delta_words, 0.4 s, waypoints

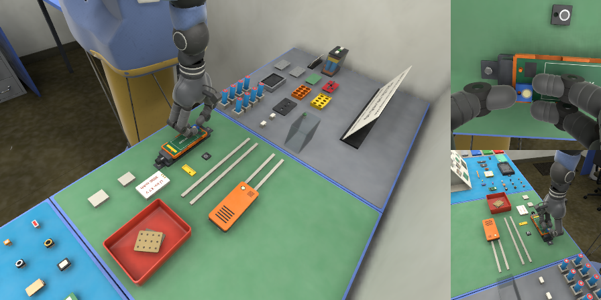R -52 488 515, 1 100 -1, -65 0 -76, 14, tips 0 -21 158, 15 15 161, -15 16 161. Camera 1325, 6 75 66, 100 -8 0

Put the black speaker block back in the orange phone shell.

R right 1 up 11 near 3 open 14t500495500i500508500m500508500
